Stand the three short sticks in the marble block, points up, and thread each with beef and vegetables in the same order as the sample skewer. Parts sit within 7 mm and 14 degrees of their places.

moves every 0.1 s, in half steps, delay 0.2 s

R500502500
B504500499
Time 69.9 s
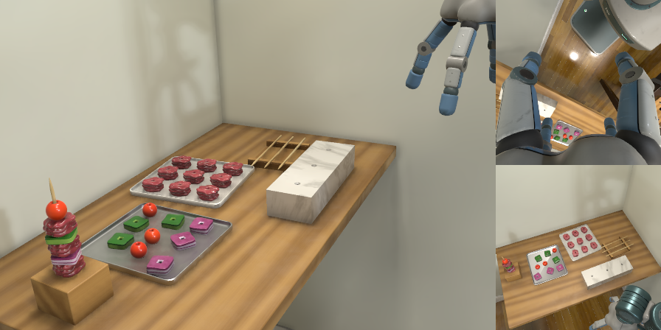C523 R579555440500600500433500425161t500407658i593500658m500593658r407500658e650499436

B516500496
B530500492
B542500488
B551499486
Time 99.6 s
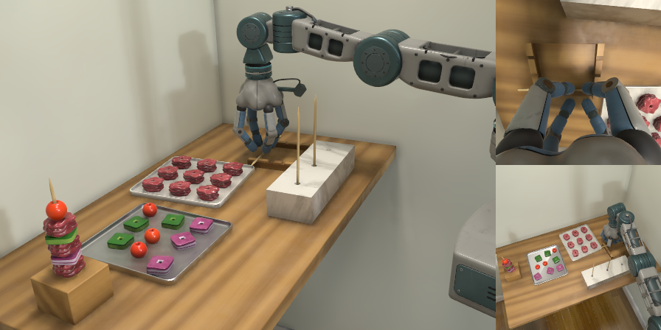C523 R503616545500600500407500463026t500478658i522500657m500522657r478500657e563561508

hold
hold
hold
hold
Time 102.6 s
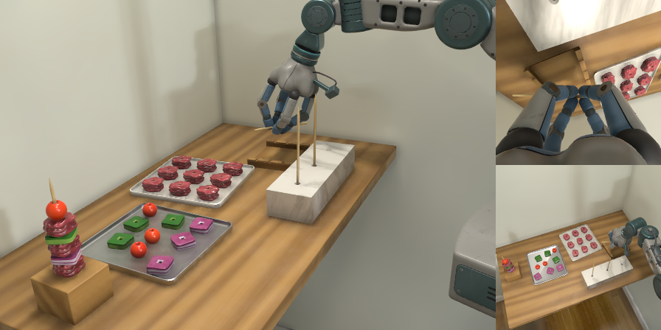C523 R513599539459590511409458499010t500486658i514500657m500515657r486500658e600539493

R527478485492522533500
R525478485492520533500
R525478485490520534500
R525480485488518532500
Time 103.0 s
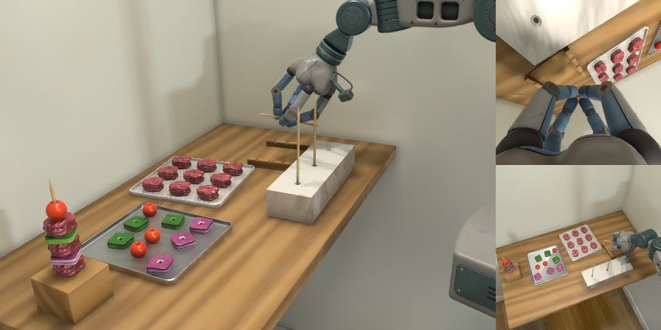C523 R518593536441579515422439516010t500486658i514500657m500515657r486500658e612535483

R525480485488518532500e541472467
R525478485488516532500e540462471
R525478485488516532500e537458476
R525480485488514532500e533464483
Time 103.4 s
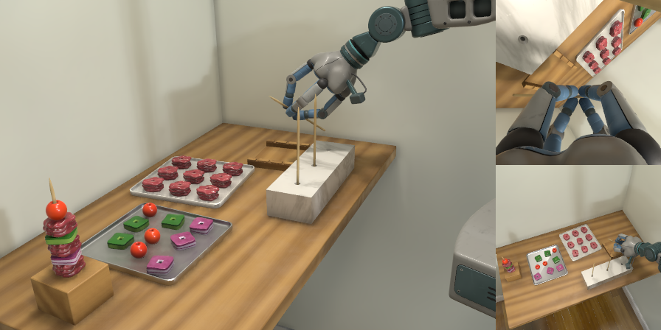C523 R523588533426565518442425531010t500486658i514500657m500515657r486500658e622529475

R525480485486514533500e530466490
R525480485484512535500e530472494
R525480485484510535500i497500499e527480499
R525480485484510533500e522484505
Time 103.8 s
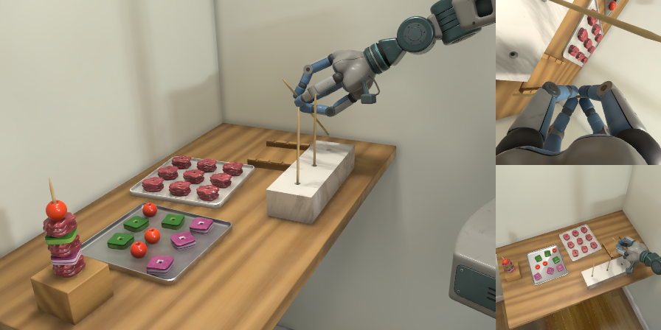C523 R528582530414547521466417544010t500486658i514500657m500515657r486500658e628522472

R525480485484508533500e520490507
R523482486484508533500e515502510
R523484486482506534500
R525484483482504534500e513512517
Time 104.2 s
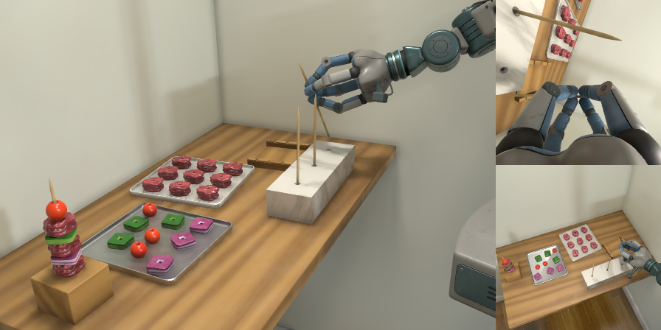C523 R533577526407527523490417555010t500486658i514500657m500515657r486500658e633519473

R526484483482502536500e512518522
R523496486484502533500e506528530
R519512487486500526500e501538535
R513518493492500519500e497532534
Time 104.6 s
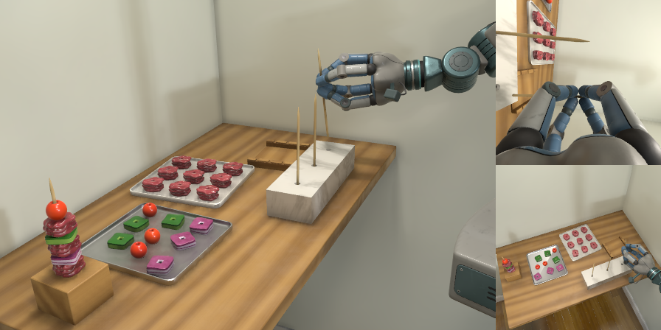C523 R538573523403507524511426566010t500486658i514500657m500515657r486500658e635523477

R507512496
hold
R498504499500498500500
hold
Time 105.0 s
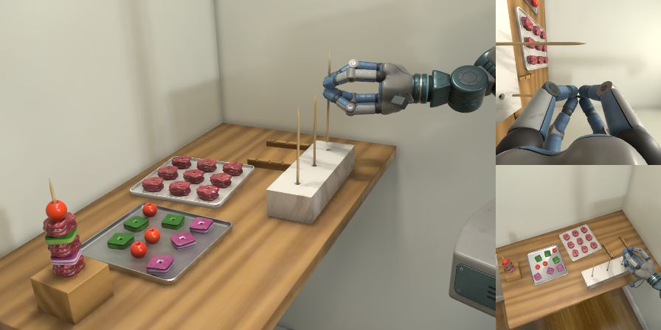C523 R540575522403500524517429568010t500486658i514500657m500515657r486500658e634527481

R500504500
R502512501499500498500
R503522503499500496500
R501524502
